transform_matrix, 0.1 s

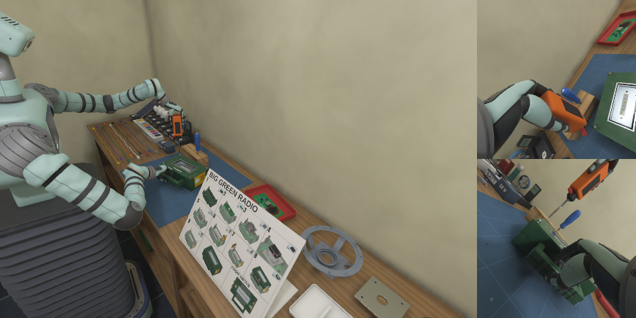R 445 24 45, 40 13 -91, 86 30 42, 14, tips 13 26 104, 17 53 105, 4 53 105. L 564 154 266, -3 -2 -100, -99 16 2, 37, tips 6 -16 107, 22 -65 109, 1 -66 112. Base. Camera 198 -950 738, 48 71 -51, 84 -54 4
right matrix: -0.332 0.855 0.399 0.445 0.943 0.304 0.134 0.024 -0.007 0.420 -0.907 0.045; gripper: 0.014; thumb: 0.013 0.026 0.104; index: 0.017 0.053 0.105; middle: 0.004 0.053 0.105
left matrix: -0.161 -0.987 -0.026 0.564 -0.987 0.162 -0.017 0.154 0.021 0.023 -1.000 0.266; gripper: 0.037; thumb: 0.006 -0.016 0.107; index: 0.022 -0.065 0.109; middle: 0.001 -0.066 0.112
base: 0.000 0.000 0.000

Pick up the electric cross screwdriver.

right matrix: -0.331 0.854 0.401 0.444 0.944 0.303 0.134 0.024 -0.007 0.423 -0.906 0.045; gripper: 0.000; thumb: 0.015 0.041 0.099; index: 0.017 0.041 0.101; middle: 0.004 0.045 0.102
left matrix: -0.162 -0.987 -0.025 0.563 -0.987 0.162 -0.017 0.153 0.020 0.022 -1.000 0.261; gripper: 0.023; thumb: 0.010 -0.052 0.097; index: 0.021 -0.053 0.107; middle: 0.001 -0.052 0.110
